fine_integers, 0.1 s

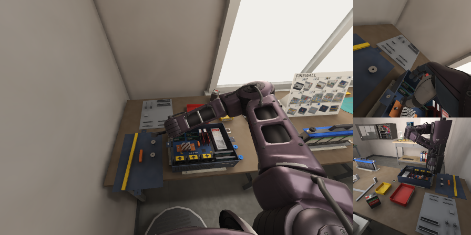R 481 -66 142, -2 0 -100, 99 -13 -2, 47, tips 13 10 105, 20 69 105, 5 69 105, -8 34 56, -18 33 50. Base. Head -12 48. Camera 129 -19 662, 65 -14 -74, -21 -98 0
48128,-6593,14227,-23552,-20670,221,4693,1252,967,10480,1979,6920,10541,541,6919,10502,-805,3377,5571,-1802,3294,5030,0,0,0,-2105,8364

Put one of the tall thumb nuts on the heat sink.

50042,-1624,14170,-23506,-20811,147,4686,1244,950,10478,1976,6942,10542,537,6938,10504,-808,3353,5606,-1706,3296,4991,16,5,4,-2103,8374
